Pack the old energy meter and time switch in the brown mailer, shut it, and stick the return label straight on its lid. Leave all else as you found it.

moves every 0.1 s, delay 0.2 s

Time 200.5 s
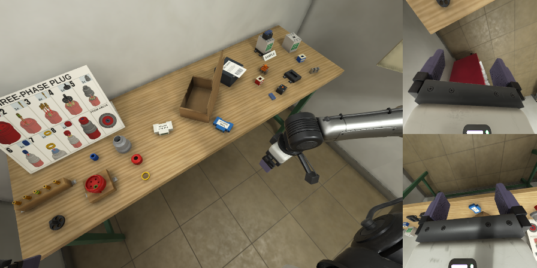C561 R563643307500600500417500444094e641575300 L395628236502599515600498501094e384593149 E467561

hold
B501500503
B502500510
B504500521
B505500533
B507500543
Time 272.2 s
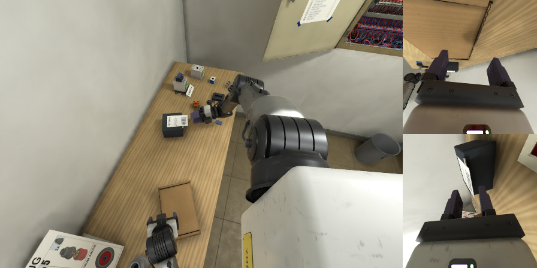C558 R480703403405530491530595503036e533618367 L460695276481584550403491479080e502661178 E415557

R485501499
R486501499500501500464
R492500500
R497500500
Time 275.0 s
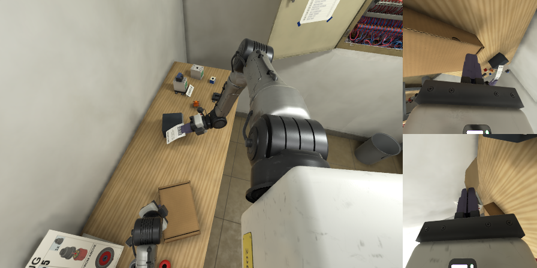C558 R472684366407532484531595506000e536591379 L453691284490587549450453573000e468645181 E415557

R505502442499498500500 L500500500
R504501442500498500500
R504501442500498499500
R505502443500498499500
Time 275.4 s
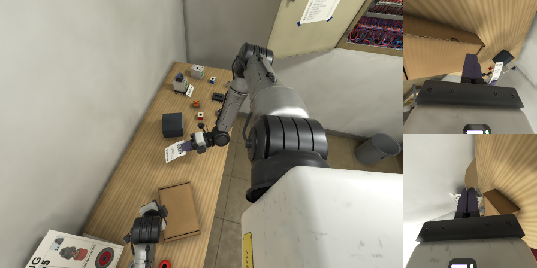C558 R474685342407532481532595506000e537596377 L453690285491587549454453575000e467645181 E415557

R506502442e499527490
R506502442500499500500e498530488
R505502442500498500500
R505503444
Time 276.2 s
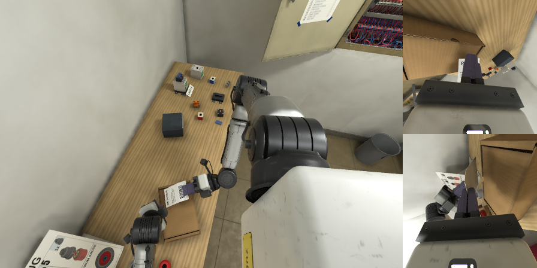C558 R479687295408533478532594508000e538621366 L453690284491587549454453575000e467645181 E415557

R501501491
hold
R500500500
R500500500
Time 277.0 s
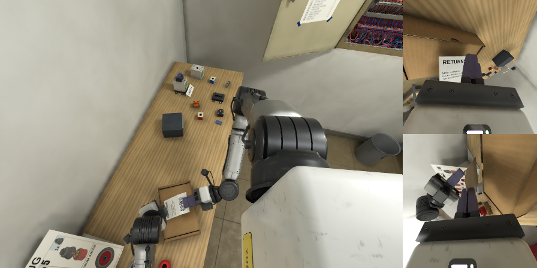C558 R480687288408533478532594508000e538624363 L453690284491587549454453575000e467645181 E415557

R497517500
R499514500
R501512500500500499500
R502512500 L501501500
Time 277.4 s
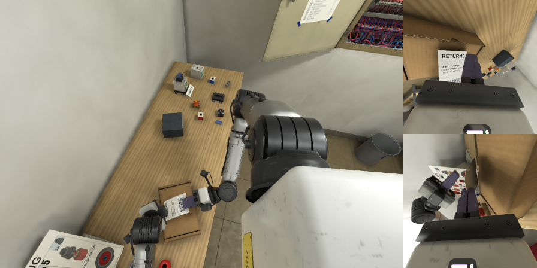C558 R479693288408533478532594508000e538627361 L453690285491587549454453575000e467645181 E415557

R503512501501500497500 L507508502
R504511501501500495500 L514516504
R504511501502500493500 L519521506
R504511501502500492500 L519521505
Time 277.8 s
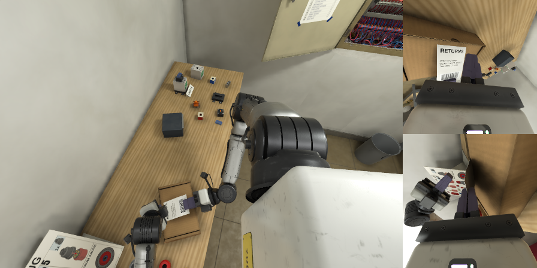C558 R480697288409536478535593509000e538629360 L455692285491587549454453575000e469646182 E415557

R502510500502500491500 L515518504
R502508500501500492500 L511517503500500501500
R501505500501500495500 L506513502
L503512501
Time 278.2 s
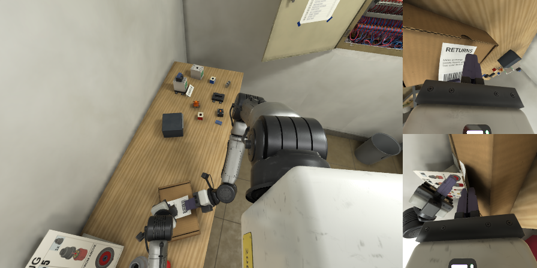C558 R481702289415548479547588511000e538629360 L462702287490587549454452575000e475649184 E415557

L501510500
L501509500
L501506500
L501506500
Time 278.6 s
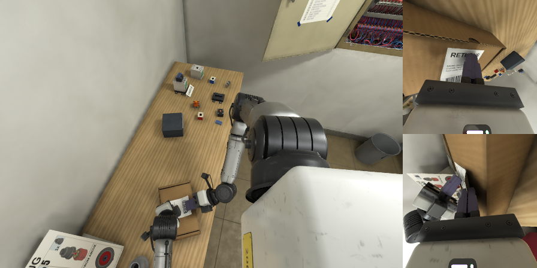C558 R481703289416550480548587512000e537629360 L463705288490587549454452575000e476650185 E415557

hold
hold
R501499500500500500514
R501497501
R501496501
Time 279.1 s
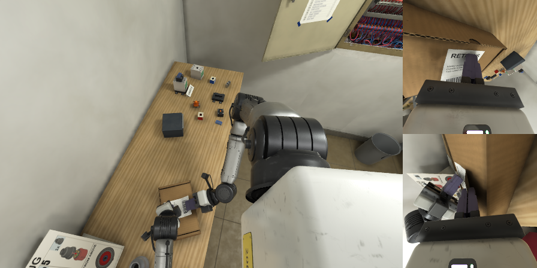C558 R481703289416550480548587512000e537629360 L463705288489586549454452575000e476650185 E415557

R503495501
R510497502
R516497504
R518497505
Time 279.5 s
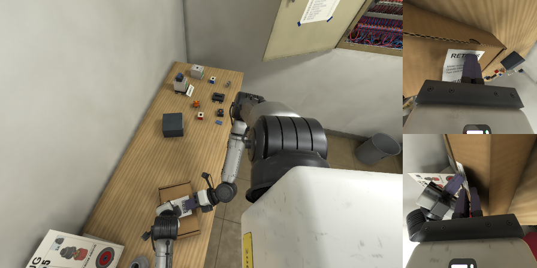C557 R485701290415549480548587511014e541628361 L465705288490586549455452575000e478650186 E415557

R519496505
R522491505
R526486506500500500540 L501504500
R529482507500500500540e507483511 L502499500
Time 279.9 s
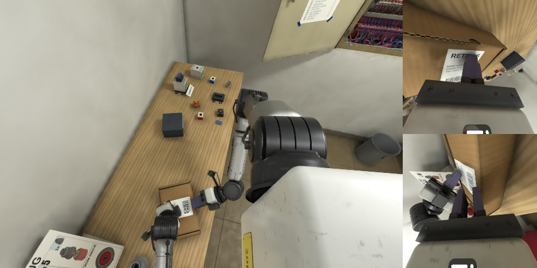C558 R492698292416550480548587512014e542624363 L463705288489586549454452575000e476650185 E415557

R531479507500500500540 L506494501
R530478506500500500540 L515492503
R528479506500500500540 L522494505
R522484505500500501540 L520500505
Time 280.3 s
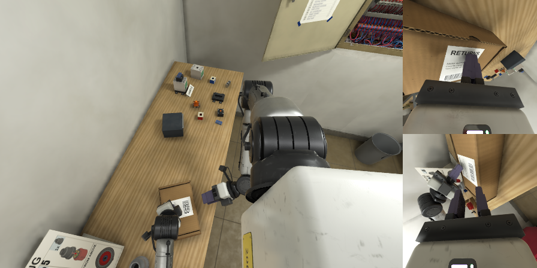C557 R505690295416550480548587511034e548616368 L468703289490587549455452575000e478650185 E415557

R515489504500500501540 L513505503
R507495501500500500540 L506509501
R502498500500500500533 L503510500
L502507500
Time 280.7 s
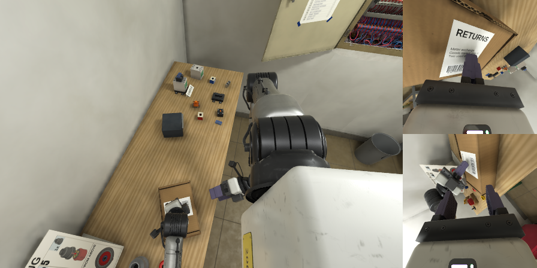C558 R510685296415549480548587512070e547612370 L472705290490587549454452575000e480652186 E415557

L502505500
L504500501
L507494501
L516492503
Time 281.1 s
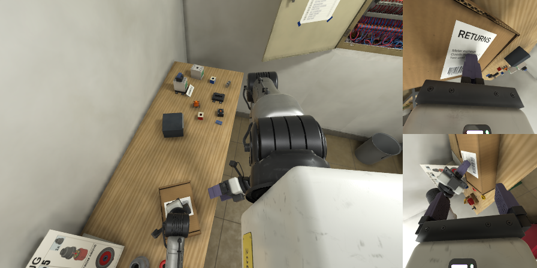C557 R512685296415549480548587512094e550612370 L475705291490587549455452575000e482652187 E415557

L521494505
L520500505
L515505504
L508509502
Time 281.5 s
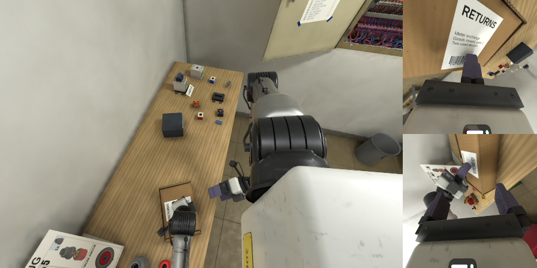C558 R510685296415549480548587512094e547612370 L481703292490587549454452575000e484654187 E415557

L503509501
L501507500
L501505500
L501496499
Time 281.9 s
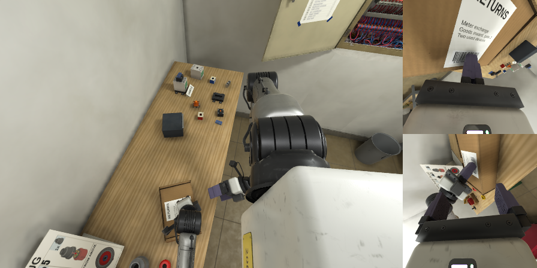C558 R510685296415549480548587512094e547612370 L482705292489586549454452575000e486654188 E415557

L502485499500500499540
L504473496500500499540
L506466493500500500540
L508463490500500500540
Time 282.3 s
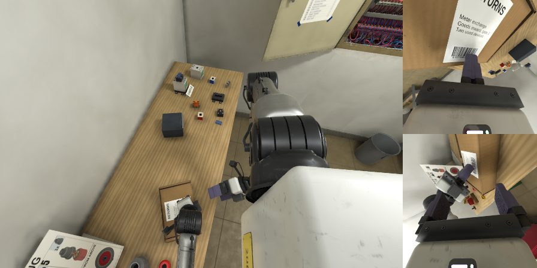C558 R510685296415549480548587512094e547612370 L483699291490587549454452575000e484654187 E415557

L510462488500500500540
L512463487500500500540
L513466487500500500540
L511473488500500500540
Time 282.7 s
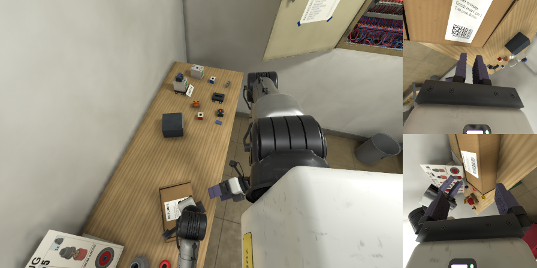C558 R510685296415549480548587512094e547612370 L487683286490587549454452575025e482654183 E415557

L508480490500500500540
L505489495500500500540
L502497499500500500540
L501500501500500499533
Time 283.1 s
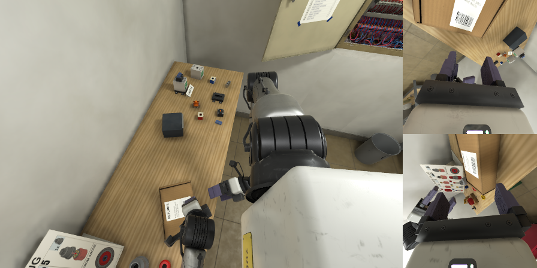C558 R510685296415549480548587512094e547612370 L490674282490586549454452575061e482654181 E415557

hold
hold
hold
hold
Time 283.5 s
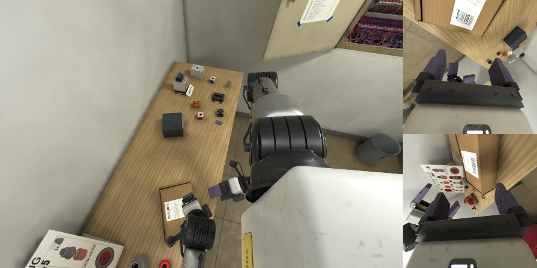C558 R510685296415549480548587512094e547612370 L491674282490587549453452575094e482654181 E415557

hold
hold
hold
hold
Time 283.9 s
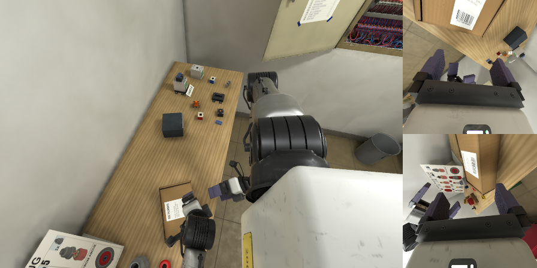C558 R510685296415549480548587512094e547612370 L491674283490587549453452575094e482654181 E415557

hold
hold
hold
hold
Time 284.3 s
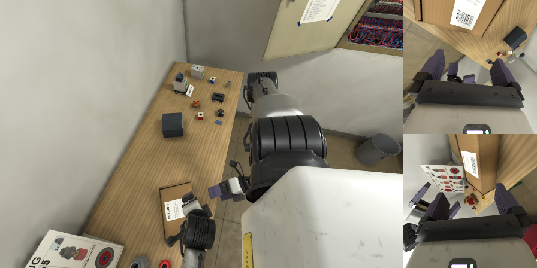C558 R510685296415549480548587512094e547612370 L491674283490587549453452575094e482654181 E415557

done
